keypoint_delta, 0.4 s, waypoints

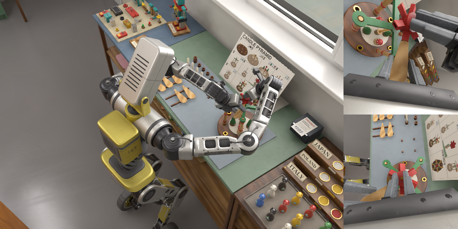R 318 1223 1085, -36 82 45, 77 0 63, 13. L 273 1242 1007, 63 77 9, 74 -57 -35, 36. Base. Camera 1508, -3 78 62, 100 4 0

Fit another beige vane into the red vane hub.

R499501500498502497506502502 L501501500512490496489509507 B500500500
